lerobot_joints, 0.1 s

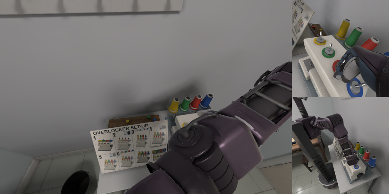R joints 42 113 -134 83 42 55 54, 55 -532 209, 4 31 -95, 99 -14 -1, 5, tips 15 25 90, 16 48 90, 6 37 55, -8 36 49, -18 35 45. Torso joints 771. Base. Head -45 46. Camera 104 -60 753, 49 -49 -72, -71 -71 0
{"j1.pos": 42.4, "j2.pos": 113.0, "j3.pos": -134.1, "j4.pos": 82.9, "j5.pos": 42.2, "j6.pos": 55.0, "j7.pos": 54.1, "grip.pos": 6, "thumb_x.pos": 15.4, "thumb_y.pos": 24.9, "thumb_z.pos": 90.4, "index_x.pos": 15.5, "index_y.pos": 48.4, "index_z.pos": 90.0, "middle_x.pos": 5.6, "middle_y.pos": 36.7, "middle_z.pos": 55.2, "ring_x.pos": -8.2, "ring_y.pos": 35.6, "ring_z.pos": 49.0, "little_x.pos": -18.4, "little_y.pos": 34.5, "little_z.pos": 44.7, "t1.pos": 770.8, "forward.pos": 0.0, "left.pos": 0.0, "turn_left.pos": 0.0, "pan.pos": -45.0, "tilt.pos": 46.0}

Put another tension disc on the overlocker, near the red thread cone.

{"j1.pos": 42.5, "j2.pos": 112.9, "j3.pos": -134.2, "j4.pos": 82.9, "j5.pos": 42.3, "j6.pos": 55.0, "j7.pos": 53.9, "grip.pos": 4, "thumb_x.pos": 14.4, "thumb_y.pos": 25.8, "thumb_z.pos": 89.5, "index_x.pos": 15.2, "index_y.pos": 48.7, "index_z.pos": 90.2, "middle_x.pos": 5.6, "middle_y.pos": 36.7, "middle_z.pos": 55.1, "ring_x.pos": -8.2, "ring_y.pos": 35.7, "ring_z.pos": 48.8, "little_x.pos": -18.2, "little_y.pos": 34.5, "little_z.pos": 44.7, "t1.pos": 770.8, "forward.pos": 0.0, "left.pos": 0.0, "turn_left.pos": 0.0, "pan.pos": -44.8, "tilt.pos": 46.1}
